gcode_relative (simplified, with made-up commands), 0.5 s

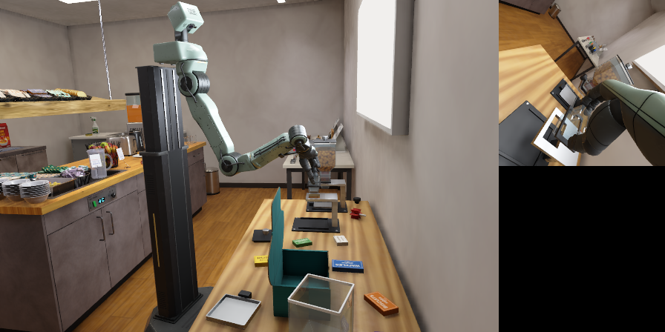R 596 144 233, 29 16 -94, -21 97 10, 57, tips 20 16 149, 30 92 150, 8 92 150, -14 51 68. Base. Camera 991 -1393 607, -41 89 -19, 91 41 -4

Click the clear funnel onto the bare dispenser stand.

G91 G1 X0.4 Y-0.3 Z-8.7 A-0.2 B-0.3 C0.0 S42.4
